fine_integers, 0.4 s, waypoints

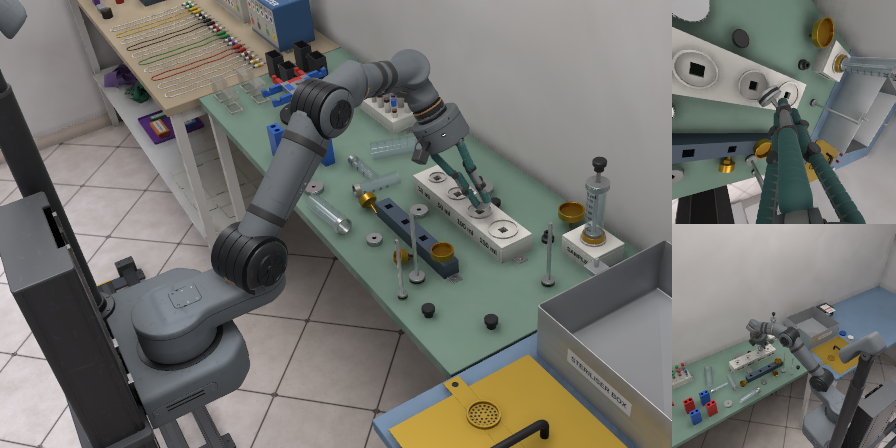R 723 24 109, 26 -41 -87, 87 -29 40, 14. Base. Camera -36 -1043 1069, 30 74 -60, 88 -46 -13
72258,2438,10889,21880,14682,-196,1384,0,0,0

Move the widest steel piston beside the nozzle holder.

65498,-6784,10142,18846,14706,-6871,0,1,0,1
